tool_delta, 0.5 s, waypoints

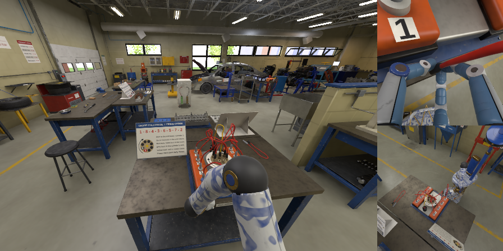R 139 693 458, 48 64 60, 80 -3 -60, 6, tips 0 -15 145, 7 5 143, -6 6 142. Base. Camera 752, 0 46 89, 100 0 0

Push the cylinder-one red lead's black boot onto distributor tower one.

R542528487535482463501t500524484i488483488m509482490 B500500500
